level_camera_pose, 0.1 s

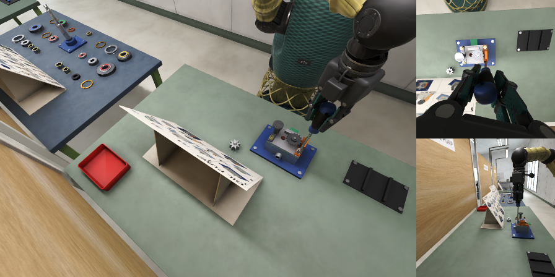R 246 399 294, 0 100 0, 56 0 -83, 31. Base. Camera 674, -7 85 52, 100 8 0
R562600323500600500556500417031 B500500500

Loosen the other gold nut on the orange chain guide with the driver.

R562600324500600500588500453000
